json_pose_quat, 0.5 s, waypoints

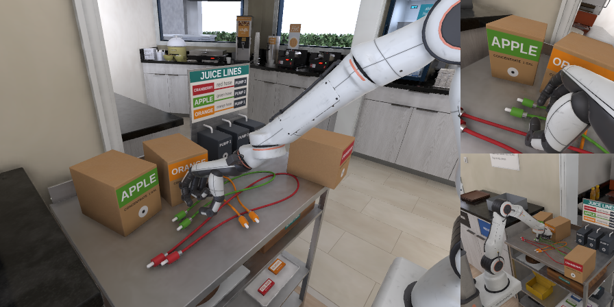R 652 152 29, 4 40 -92, 99 8 8, 14, tips 24 41 155, 24 92 156, 8 61 105, -14 58 94, -30 55 85. Base. Camera 172 521 504, 62 -66 -44, -72 -69 2
{"arm": {"position": [0.652, 0.152, 0.029], "rotation": [0.123, -0.657, -0.725, -0.163], "gripper": 0.014, "thumb": [0.024, 0.041, 0.155], "index": [0.024, 0.092, 0.156], "middle": [0.008, 0.061, 0.105], "ring": [-0.014, 0.058, 0.094], "little": [-0.030, 0.055, 0.085]}, "base": [0.000, 0.000, 0.000]}

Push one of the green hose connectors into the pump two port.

{"arm": {"position": [0.644, 0.198, 0.018], "rotation": [0.131, -0.605, -0.775, -0.128], "gripper": 0.009, "thumb": [0.025, 0.044, 0.155], "index": [0.025, 0.090, 0.157], "middle": [0.009, 0.061, 0.106], "ring": [-0.014, 0.057, 0.094], "little": [-0.030, 0.055, 0.084]}}
